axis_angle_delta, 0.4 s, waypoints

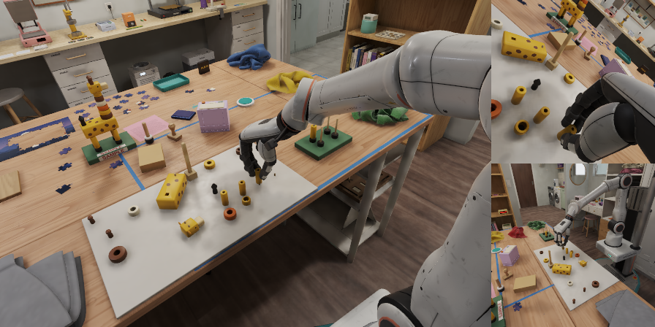R 570 -27 60, 4 1 -100, 97 26 4, 9, tips 22 51 176, 34 80 178, 9 82 178, -14 57 88, -30 57 79. Base. Camera 36 286 586, 69 -36 -63, -50 -86 -7

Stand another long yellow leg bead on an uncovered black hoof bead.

position: 1.2 -5.7 3.5; rotation: -0.04 0.00 -1.00 7.9; gripper: 0.0; thumb: 0.1 1.0 -0.3; index: -0.1 -0.6 -0.2; middle: 0.0 -0.5 -0.3; ring: 0.0 0.1 -0.6; little: 0.0 0.2 -0.5
base: 0.0 0.0 0.0
